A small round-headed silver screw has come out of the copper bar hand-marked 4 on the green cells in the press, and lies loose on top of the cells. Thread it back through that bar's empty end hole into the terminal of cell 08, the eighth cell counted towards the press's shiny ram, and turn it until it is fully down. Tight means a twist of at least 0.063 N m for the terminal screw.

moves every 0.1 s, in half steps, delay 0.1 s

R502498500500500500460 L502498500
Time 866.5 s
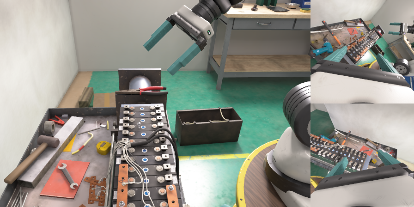C531 R502564415430566473446476581110e610479383 L506559283476557579575459552110e594484266

R501502496503498497460
R497506486506492492460
R492510475511486487460
R488516466517482484460 L502500502
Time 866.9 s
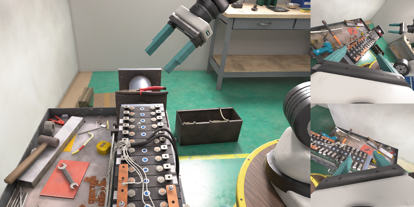C531 R501565413434570472442476578070e609479383 L506559283476557579575459552110e594484266

R487520462518478481460
R487520460518476479460
R487522462518478479460
R487524462520478479462
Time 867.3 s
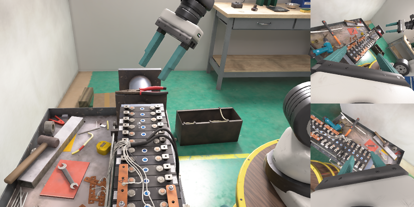C531 R498570404450582473426476563049e603478383 L506559283476557579575459552110e594484266

R488526464520478479500
R488528466518476479500
R489530470518476479500
R491532471520478479500
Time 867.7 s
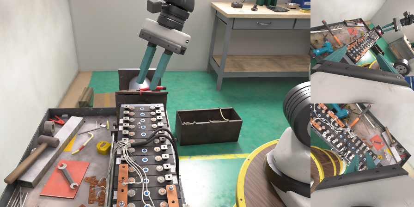C531 R495575397466591478415480548026e594478384 L506559283476557579575459552110e594484266

R494536473520478479500
R495538477518478479500
R496542484518478479500
R500544490520478481500
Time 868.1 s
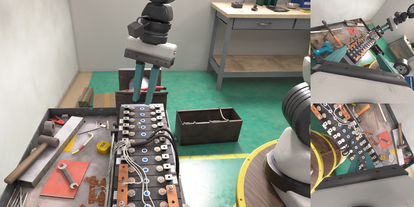C531 R493583391484598488405489530022e581478385 L506559283476557579575459552110e594484266

R503540493517480484500
R504530499511484487500
R504518501508490492500
hold
